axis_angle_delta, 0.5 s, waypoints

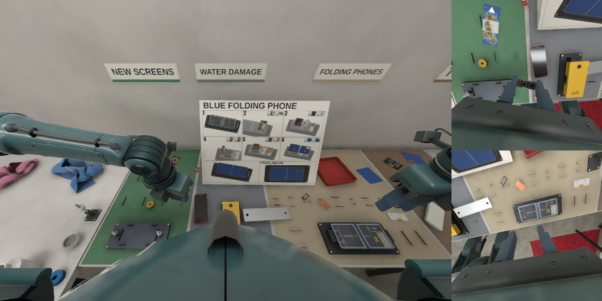R 256 -380 1031, 0 1 -100, 0 -100 -1, 43. L 325 141 941, 11 -4 -99, -28 -96 0, 37. Base. Head 0 46. Camera 110 0 1359, 69 0 -72, 0 -100 0

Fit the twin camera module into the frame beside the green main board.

right position: 0.0 0.0 0.0
left position: -2.0 -0.4 0.5; rotation: 0.07 0.38 0.92 17.4; gripper: 2.7
base: 0.0 0.0 0.0
head: 0.1 -0.1
